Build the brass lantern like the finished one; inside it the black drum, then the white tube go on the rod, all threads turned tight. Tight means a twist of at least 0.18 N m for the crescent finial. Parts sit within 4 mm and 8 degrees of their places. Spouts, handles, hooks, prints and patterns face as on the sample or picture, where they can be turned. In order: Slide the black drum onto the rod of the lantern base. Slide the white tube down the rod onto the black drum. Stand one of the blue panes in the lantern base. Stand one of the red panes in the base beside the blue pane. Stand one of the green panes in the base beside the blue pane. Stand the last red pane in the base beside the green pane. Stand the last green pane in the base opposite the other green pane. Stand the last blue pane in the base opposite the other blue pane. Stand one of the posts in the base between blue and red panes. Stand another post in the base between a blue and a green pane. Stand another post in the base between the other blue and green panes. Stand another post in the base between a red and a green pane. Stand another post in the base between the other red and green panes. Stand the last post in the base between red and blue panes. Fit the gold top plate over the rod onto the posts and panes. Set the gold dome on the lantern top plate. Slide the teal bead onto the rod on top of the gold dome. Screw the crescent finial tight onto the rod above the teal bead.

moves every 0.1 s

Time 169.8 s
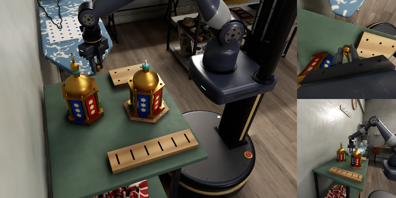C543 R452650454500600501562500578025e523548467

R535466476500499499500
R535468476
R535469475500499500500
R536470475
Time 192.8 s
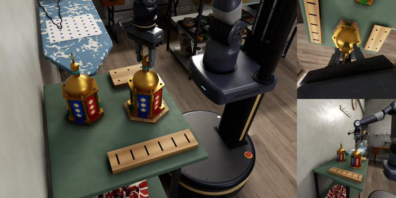C543 R500619419501600500425501566042e563529465

R500500500499465501500
R500500501499449501500
R501499501499445500500
R501499501500444500500
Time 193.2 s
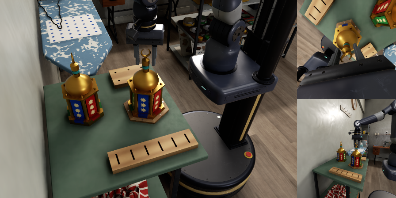C543 R500619419501600500400501499042e563529465

R500500501499443501500
R500500501499443501500
R500499501499444500500
R500499500500444500500
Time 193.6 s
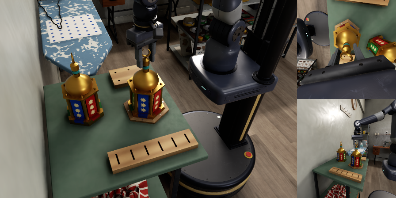C543 R500619419501600499435500424042e563529465

R500500500500444501500
R501500501499444501500
R501499501499444500500
R500499501499444500500
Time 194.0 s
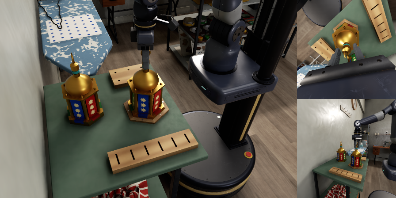C543 R500619419501600500512499401042e563529465

R500500501500444500500
R500500501500444501500
R500500501499444501500
R501499501499443500500
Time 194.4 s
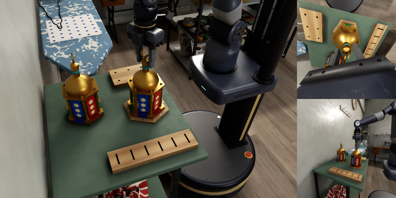C543 R500619419501600499581499442042e563529465

R501499501500444500500
R500500500500443500500
R500500500499443500500
R500500501499444501500
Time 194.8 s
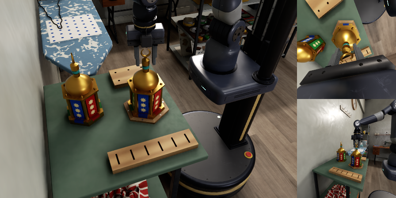C543 R500619419501600500598499522042e563529465

R500499501499444501500
R501499501499444500500
R500500501499444500500
R500500501499443501500
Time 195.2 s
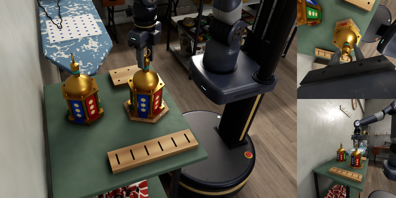C543 R500619419501600500549500587042e563529465

R500499501499444501500
R501499501499444501500
R500500501500444501500
R500500500500456500500
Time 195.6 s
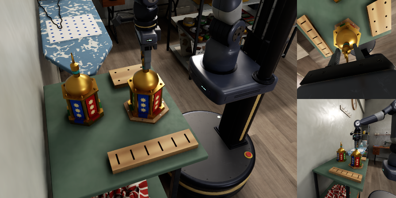C543 R500619419500600500470500596042e563529465

R500499500500478500500
hold
hold
R501500501500501500460
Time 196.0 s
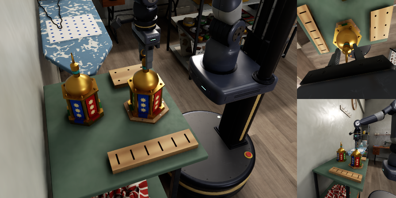C543 R500619419501600500460500592042e563529465

R501500501500501500460
R500500501499500500462
hold
R500500501500500500500
hold
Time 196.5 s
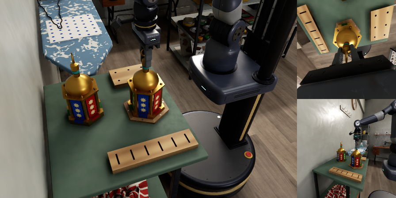C543 R500619419501600500460500592025e563529465

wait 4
R500500500
hold
hold
R500501500500523500500
R500501500500547499500
R500501501501556499500
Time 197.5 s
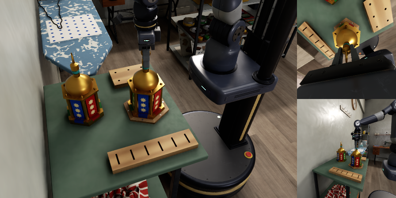C543 R500619419501600500502500600025e563529465

R500501501501556499500
R500501501501557500500
R500501501501557500500
R500501501501557499500
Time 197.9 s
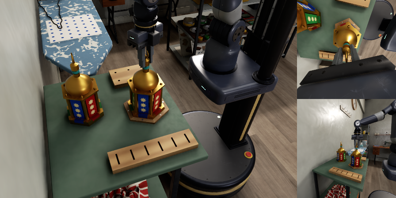C543 R500619419500600499575500566025e563529465

R500501501501557499500
R500501501501557499500
R500500501501557499500
R501500501501557499500
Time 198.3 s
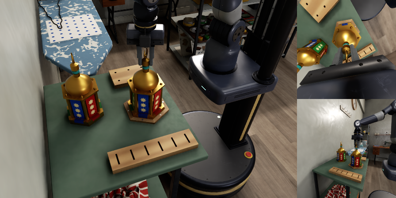C543 R500619419500600500599500487025e563529465

R501500501500556499500
R501500501500557499500
R501500501500556499500
R501500501500556498500
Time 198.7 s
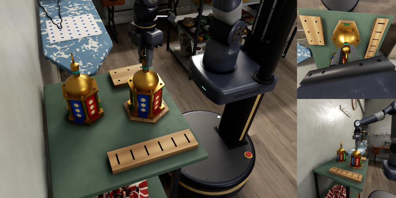C543 R500619419500600500557500418025e563529465

R501500501500557499500
R501500501500556499500
R501500501500556499500
R501500501500556499500
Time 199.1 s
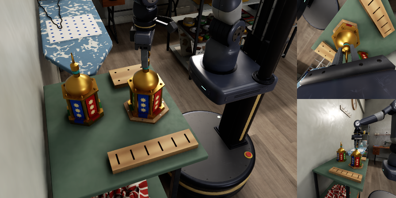C543 R500619419501600500477500403025e563529465

R501500501501556499500
R501500500501556499500
R501500500501557499500
R501500500501556499500
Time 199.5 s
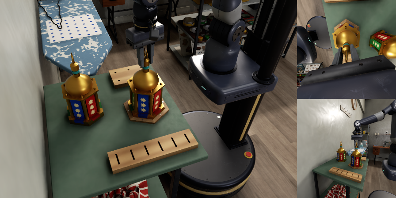C543 R500619419501600499412500452025e563529465

R501500500501556499500
R501500500501557499500
R501500500501556499500
R501500500501556499500
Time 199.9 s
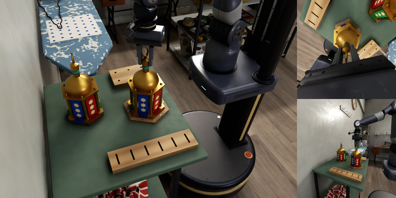C543 R500619419500600500406500533025e563529465

R500500500500552499500
R500500500500533499500
R500500500500512500500
hold
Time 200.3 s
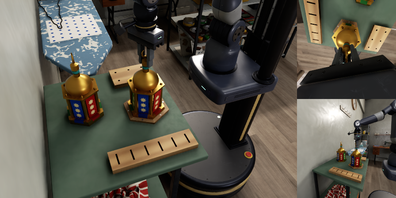C543 R500619419501600500426500567025e563529465

hold
R500500500500500500517
hold
hold
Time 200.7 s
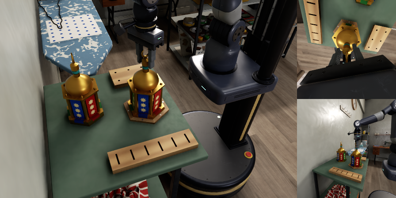C543 R500620419501600500426500567042e563529465

hold
R500500501499496500500
R500500501499477500500
R501499501499457500500
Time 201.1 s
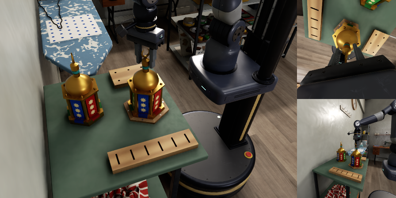C543 R500620419501600500412501548042e563529465

R501499501500449500500
R500500501500447501500
R500500501499446501500
R500499501499446500500
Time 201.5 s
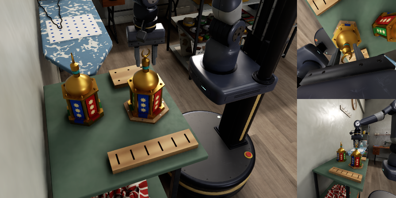C543 R500620419501600500404500471042e563529465

R500499501499447500500
R500500500499447500500
R500500501499446501500
R500500501499446501500
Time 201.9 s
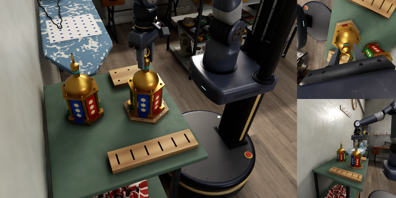C543 R500620419501600499453500412042e563529465

R501499501500446500500
R501499500500446500500
R500500500499446500500
R500500501499446501500
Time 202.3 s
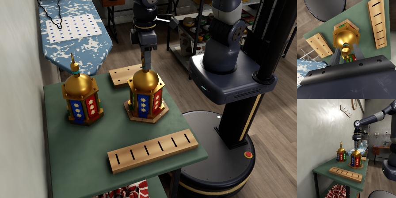C543 R500620419501600500532499405042e563529465

R500500501499446501500
R500499501500446500500
R500499501500446500500
R500500501499446501500
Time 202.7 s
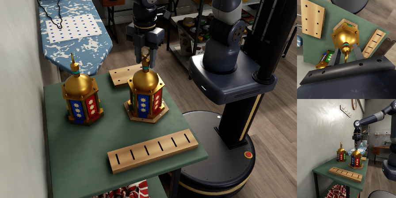C543 R500620419501600500590499457042e563529465

R501500501499446501500
R501499501499446500500
R500499500500446500500
R500500500500446501500
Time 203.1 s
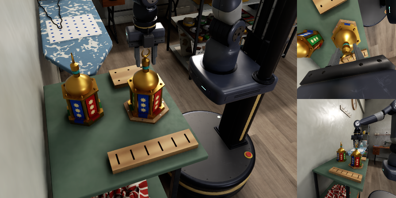C543 R500620419501600500594499535042e563529465

R500500501499446501500
R500499501499446500500
R500499501499446500500
R500500500499446500500
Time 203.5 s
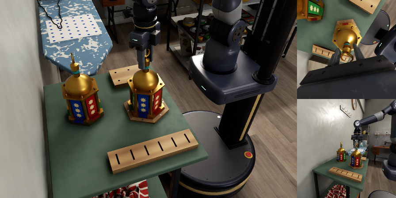C543 R500620419501600500540500592042e563529465

R500500501499446501500
R500500501500450501500
R501499501500469501500
R501499501500488500500
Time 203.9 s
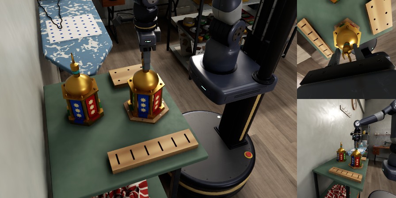C543 R500620419500600500483500599042e563529465

hold
R500500501500500500460
R500500500500501500460
R500500500500501500460
hold
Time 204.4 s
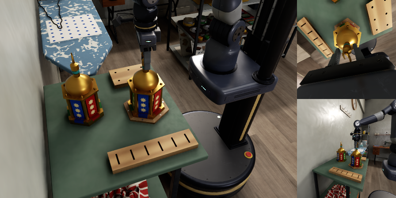C543 R500620419501600500483500599042e563529465

hold
hold
R500499501499500500467
hold
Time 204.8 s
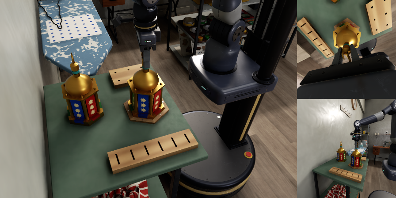C543 R500620419501600500483500599025e563529465

hold
R500499500500500500500
hold
hold
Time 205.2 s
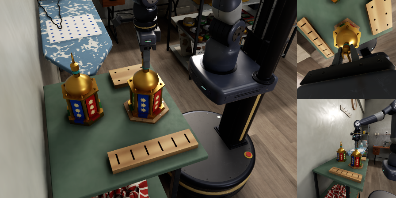C543 R500620419501600500483500599025e563529465

hold
hold
R500499500500523500500
R500499500500546500500
